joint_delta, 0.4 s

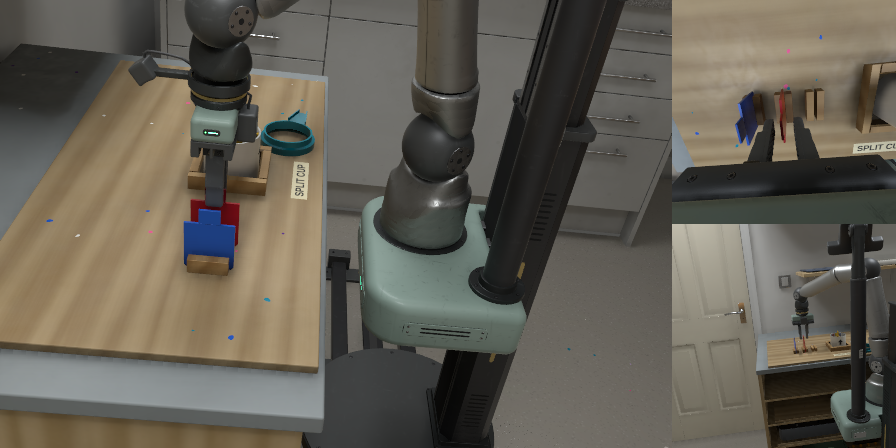R joints -33 6 9 106 -1 68 42, 361 280 96, 0 0 -100, 0 -100 0, 23. Torso joints 336. Camera 267 1041 569, -6 -83 -55, -99 0 12

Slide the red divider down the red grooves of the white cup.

R500500500500500499500477
